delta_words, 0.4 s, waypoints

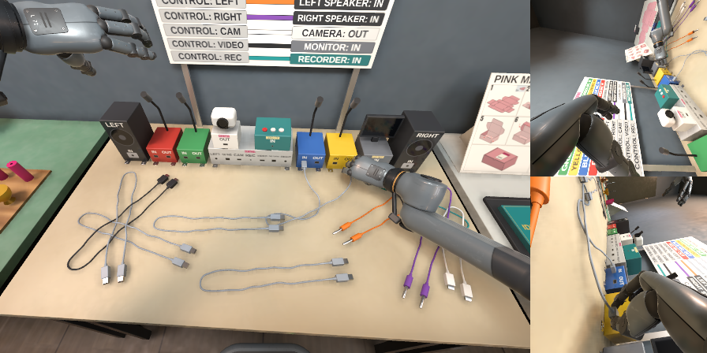R 267 561 493, -3 68 73, -90 -34 29, 1, tips 13 34 123, 25 58 125, 6 45 63, -14 43 56. L -270 200 448, 5 68 73, -95 26 -18, 96, tips 17 13 122, 29 -106 123, 6 -107 125, -18 -107 121. Base. Head 0 50. Camera 600, 0 77 64, 100 0 0

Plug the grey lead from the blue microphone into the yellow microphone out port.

R down 1 away 10 tipleft 1 close 1t503513496i499487495m500500500r500500500 L right 0 B500500500
